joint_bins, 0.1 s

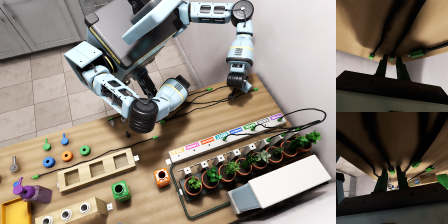R joints 130 7 -116 117 113 -98 31, 301 -131 876, -21 -64 -74, 95 -31 -1, 23. L joints 134 33 -126 99 76 -96 -33, 535 333 880, 8 66 -75, -99 12 0, 23. Torso joints 385. Base. Camera 684 -471 1833, -31 36 -88, 73 68 2

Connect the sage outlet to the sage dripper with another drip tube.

128 128 128 128 128 128 128 54 127 128 128 128 127 128 128 54 128 128 128 128
